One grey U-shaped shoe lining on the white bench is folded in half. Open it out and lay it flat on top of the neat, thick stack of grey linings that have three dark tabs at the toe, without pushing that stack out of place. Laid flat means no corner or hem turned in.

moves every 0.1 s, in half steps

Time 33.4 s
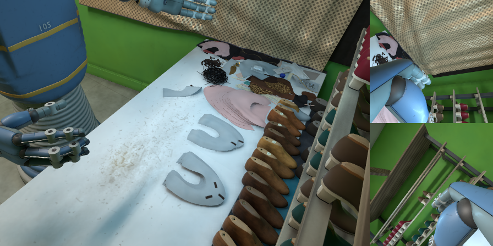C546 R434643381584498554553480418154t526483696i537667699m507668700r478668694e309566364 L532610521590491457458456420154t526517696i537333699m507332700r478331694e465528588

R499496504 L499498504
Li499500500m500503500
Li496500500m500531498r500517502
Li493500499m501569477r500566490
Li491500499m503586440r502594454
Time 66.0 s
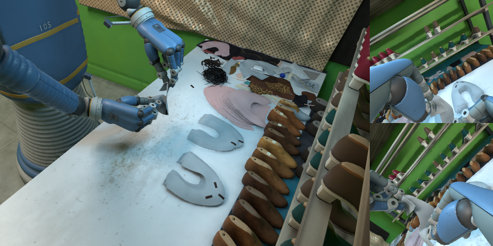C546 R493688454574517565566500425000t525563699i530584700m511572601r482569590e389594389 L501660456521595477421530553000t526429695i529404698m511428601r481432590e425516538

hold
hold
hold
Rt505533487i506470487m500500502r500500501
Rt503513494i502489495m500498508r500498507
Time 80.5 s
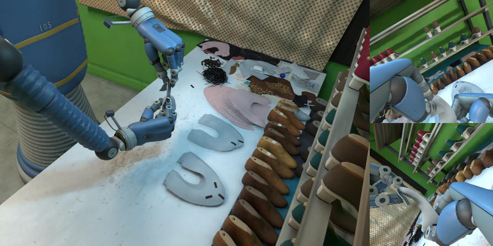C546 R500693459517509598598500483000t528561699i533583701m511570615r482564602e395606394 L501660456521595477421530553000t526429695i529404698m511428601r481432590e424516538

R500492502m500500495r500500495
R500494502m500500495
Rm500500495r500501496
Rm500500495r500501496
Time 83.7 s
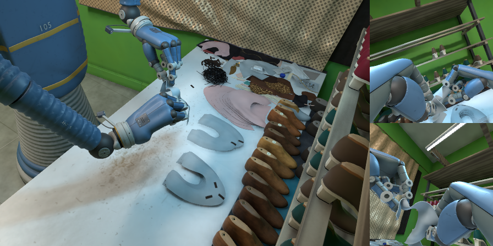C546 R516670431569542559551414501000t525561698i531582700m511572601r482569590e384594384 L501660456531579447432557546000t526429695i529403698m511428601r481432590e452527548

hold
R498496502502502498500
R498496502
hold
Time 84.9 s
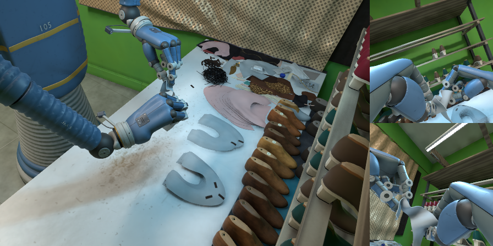C546 R516670431570541558550413501000t525561698i531582700m511572601r482569590e384594384 L501660456531579447432557546000t526429695i529403698m511428601r481432590e452528547

hold
hold
hold
hold
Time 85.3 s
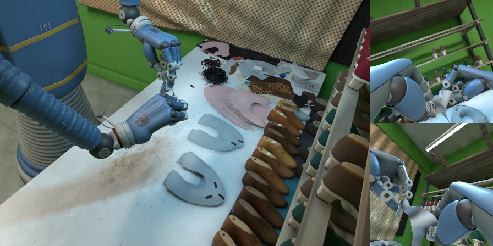C546 R516670431570541558550413501000t525561698i531582700m511572601r482569590e384594384 L501660456531579447432557546000t526429695i529403698m511428601r481432590e452528547

hold
hold
hold
hold
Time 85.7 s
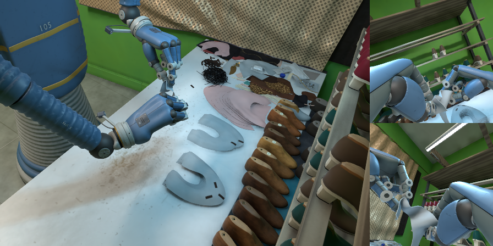C546 R516670431570541558550413501000t525561698i531582700m511572601r482569590e384594384 L501660456531579447432557546000t526429695i529403698m511428601r481432590e452528547

hold
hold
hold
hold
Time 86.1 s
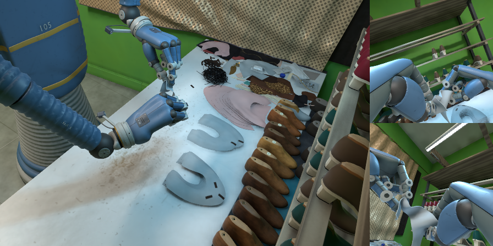C546 R516670431570541558550413501000t525561698i531582700m511572601r482569590e384594384 L501660456531579447432557546000t526429695i529403698m511428601r481432590e452528547

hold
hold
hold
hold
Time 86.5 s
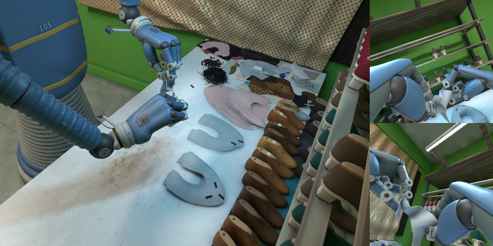C546 R516670431570541558550413501000t525561698i531582700m511572601r482569590e384594384 L501660456531579447432557546000t526429695i529403698m511428601r481432590e452528547

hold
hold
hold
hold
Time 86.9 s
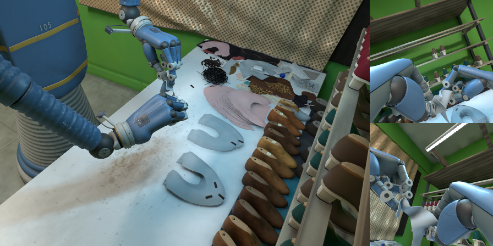C546 R516670431570541558550413501000t525561698i531582700m511572601r482569590e384594384 L501660456531579447432557546000t526429695i529403698m511428601r481432590e452528547

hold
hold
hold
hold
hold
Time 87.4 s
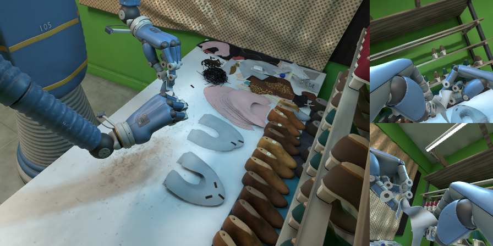C546 R516670431570541558550413501000t525561698i531582700m511572601r482569590e384594384 L501660456531579447432557546000t526429695i529403698m511428601r481432590e452528547

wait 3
Rt505530488i505471487m500499502r500500502
Rt503511495i501494497m500499508r500498508
Rt502491499i497518501m500498513r500496515
Rt502485500i498518500m500500510
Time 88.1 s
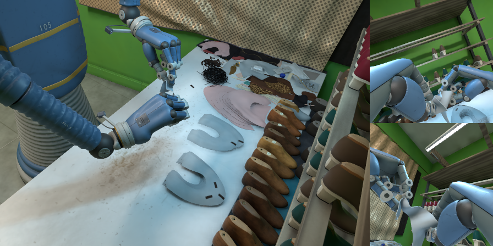C546 R516670431570541558550413501000t524560697i531585700m511571609r482566598e384594384 L501660456531579447432557546000t526429695i529403698m511428601r481432590e452528547

Rt503483501i497523500m500500510r500499508
Rt500490501i498511500m500500504r500500504
Rt500497500i499504500m500500503
Rm500499502
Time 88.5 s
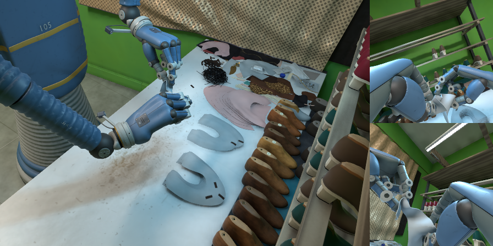C546 R516670431570541558550413501017t527545698i528605700m511571617r482565607e384594384 L501660456531579447432557546000t526429695i529403698m511428601r481432590e452528547

Rt500501500
hold
hold
hold
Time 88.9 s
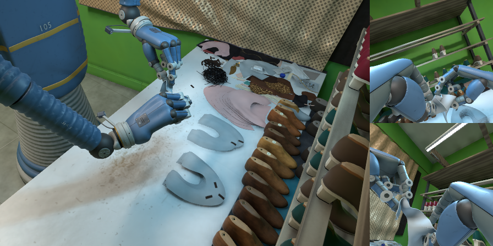C546 R516670431570541558550413501016t527545698i528605700m511569619r482565607e384594384 L501660456531579447432557546000t526429695i529403698m511428601r481432590e452528547

R494494499e500512498
R489490494e495508495
R482488487e491504491
R477484483
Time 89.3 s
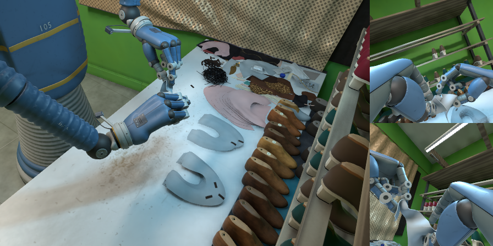C546 R514669429570541558550413501016t527546698i528605700m511570619r482565607e382594383 L501660456531579447432557546000t526429695i529403698m511428601r481432590e453528547

R470480478500500502500
R463478471501500504500
R454476463501500506500
R449474457500502510500
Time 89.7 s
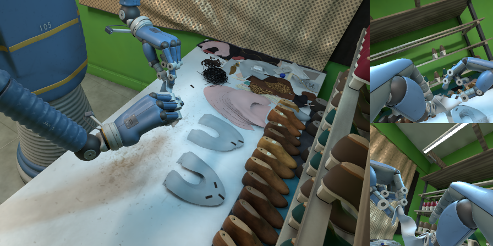C546 R508666424570542558552414500016t527546698i528605700m511570619r482565607e377589379 L501660456531579447432557546000t526429695i529403698m511428601r481432590e453528547

R444474450500504512500
R439474447500504516500
R441482442500504516500e448460480
R444492438500506516500
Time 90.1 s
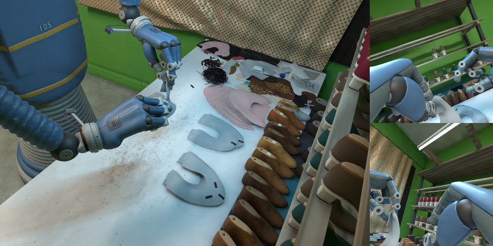C546 R496663412568549555560420497016t527546698i528605700m511570619r482565607e366578375 L501660456531579447432557546000t526429695i529403698m511428601r481432590e453528547

R451508431500506516500
R456522426503508518500
R460532423503508518500 L502498500
R462536423503510518500 L505498493500498500500
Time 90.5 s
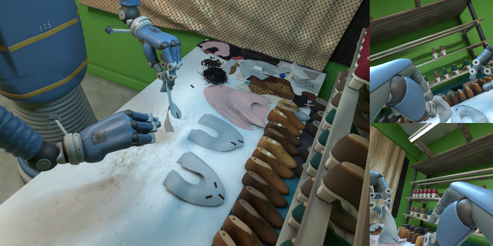C546 R488668398565555552568427493016t527546698i528605700m511570619r482565607e358574372 L502660456531579447432557546000t526429695i529403698m511428601r481432590e453528547

R462538421502510516500 L512498484
R462536421502510516500e484514488 L520498473502498502500
R460538421502510516500 L526498462504500501500
R462538421501510518500 L533498454504500501500
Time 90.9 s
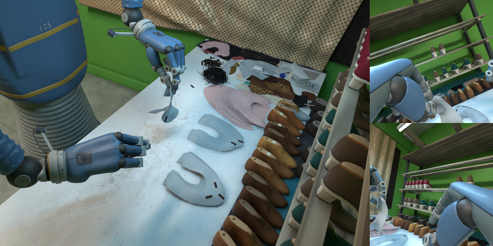C546 R481675384562560550574434487016t527546698i528605700m511570619r482565607e353575369 L505660451531580449431556546000t526429695i529403698m511428601r481432590e452529545

R462536421501510518500 L535498450
R464536423500510516500 L537500450502498502500
R462536421500512516500 L537500450502498502500
R462538421502512516500e497522492 L537498450502498502500
